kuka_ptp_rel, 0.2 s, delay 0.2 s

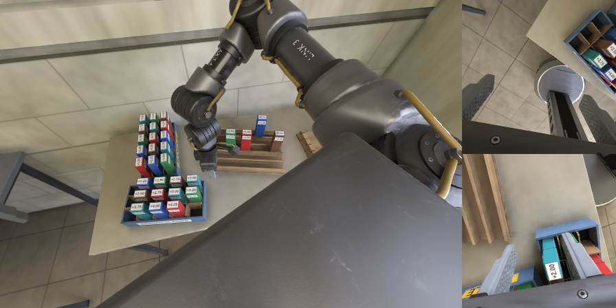R joints 100 16 -126 122 -58 -8 -47, 399 -161 1049, -2 -4 -100, -85 53 -1, 58. L joints 127 48 -122 126 -73 17 164, 431 329 1237, 0 0 -100, 0 -100 0, 110. Torso joints 937. Base. Head -35 57. Camera 108 -40 1619, 44 -31 -84, -57 -82 0

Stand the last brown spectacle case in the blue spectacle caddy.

R: PTP_REL {A1 -0.07, A2 10.76, A3 0.59, A4 0.72, A5 -1.96, A6 -0.74, A7 -8.82}
L: PTP_REL {A1 -0.10, A2 -0.13, A3 0.02, A4 0.05, A5 0.07, A6 -0.09, A7 0.17}
